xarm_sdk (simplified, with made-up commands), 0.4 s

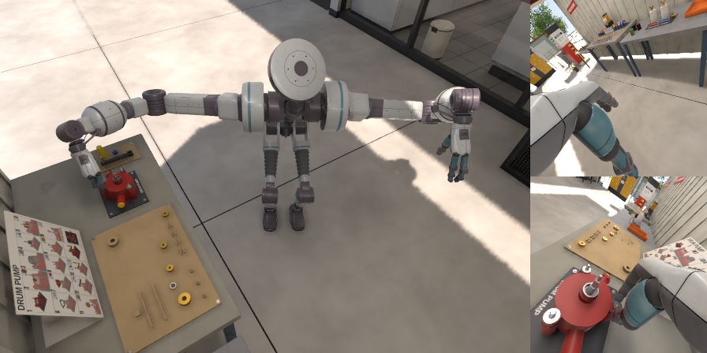R 439 -855 99, 3 1 -100, 89 45 3, 5, tips 21 40 153, 24 77 155, 9 55 81. L 508 569 259, 0 0 -100, -100 0 0, 119, tips 21 14 152, 30 -130 154, 6 -130 154. Base. Camera 1401 -158 1230, -66 1 -75, 2 100 0
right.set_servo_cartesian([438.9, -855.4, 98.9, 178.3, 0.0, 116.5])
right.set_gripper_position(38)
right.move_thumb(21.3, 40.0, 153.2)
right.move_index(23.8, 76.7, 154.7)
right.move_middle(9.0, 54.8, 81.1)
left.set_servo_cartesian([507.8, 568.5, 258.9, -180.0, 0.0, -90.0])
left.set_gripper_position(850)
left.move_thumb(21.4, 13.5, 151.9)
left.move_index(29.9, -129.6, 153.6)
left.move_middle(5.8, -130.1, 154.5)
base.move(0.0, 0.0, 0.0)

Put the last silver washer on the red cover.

right.set_servo_cartesian([438.5, -855.9, 93.6, 178.2, 0.0, 116.5])
right.set_gripper_position(0)
right.move_thumb(22.0, 46.9, 151.9)
right.move_index(24.7, 70.6, 153.1)
right.move_middle(9.0, 54.8, 81.0)
